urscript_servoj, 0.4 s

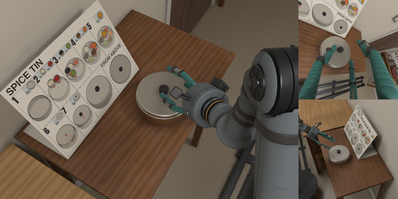R joints -76 130 31 146 139 65 -106, 443 -162 187, 72 -44 -53, 45 -28 85, 80. Torso joints 809. Camera 240 318 914, 27 -46 -85, -86 -52 0
servoj([-1.3180, 2.2694, 0.5392, 2.5532, 2.4213, 1.1318, -1.8552])
rq_move(95)
set_torso([0.809])

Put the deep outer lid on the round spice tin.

servoj([-1.4416, 2.3571, 0.4613, 2.5497, 2.4671, 1.0388, -1.7907])
